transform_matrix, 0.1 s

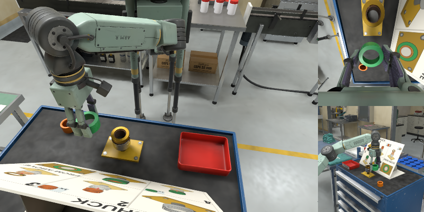R 771 -235 107, 0 0 -100, 97 -26 0, 57. Base. Camera 1113 -79 504, -70 7 -71, 8 100 2
matrix: 0.256 0.967 -0.001 0.771 0.967 -0.256 0.005 -0.235 0.005 -0.002 -1.000 0.107; gripper: 0.057
base: 0.000 0.000 0.000

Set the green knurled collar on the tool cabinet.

matrix: 0.442 0.897 0.004 0.765 0.897 -0.442 0.002 -0.254 0.003 0.003 -1.000 0.066; gripper: 0.046
